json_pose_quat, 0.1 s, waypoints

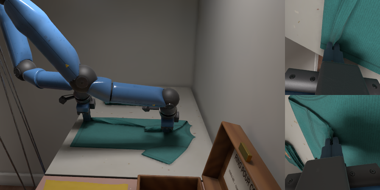R 636 -275 26, 28 51 -81, -38 -72 -58, 4. L 361 -33 28, 22 42 -88, -42 -78 -48, 3. Base. Camera 13 -1300 580, 42 85 -32, 90 -44 2
{"right": {"position": [0.636, -0.275, 0.026], "rotation": [0.296, -0.924, 0.231, -0.075], "gripper": 0.004}, "left": {"position": [0.361, -0.033, 0.028], "rotation": [0.238, -0.940, 0.236, -0.058], "gripper": 0.003}, "base": [0.000, 0.000, 0.000]}

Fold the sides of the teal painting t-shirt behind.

{"right": {"position": [0.639, -0.269, 0.030], "rotation": [0.292, -0.925, 0.231, -0.076], "gripper": 0.031}, "left": {"position": [0.363, -0.030, 0.029], "rotation": [0.239, -0.940, 0.236, -0.058], "gripper": 0.026}, "base": [0.000, 0.000, 0.001]}
